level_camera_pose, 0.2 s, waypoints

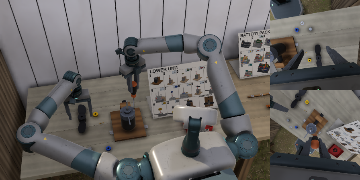R -43 1115 1148, 0 100 1, 76 0 65, 29. L -327 1259 1100, 0 100 0, -98 0 -18, 98. Camera 2287, -2 70 71, 100 3 0
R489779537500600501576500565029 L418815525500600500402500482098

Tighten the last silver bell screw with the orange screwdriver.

R490779538500600500523500597000
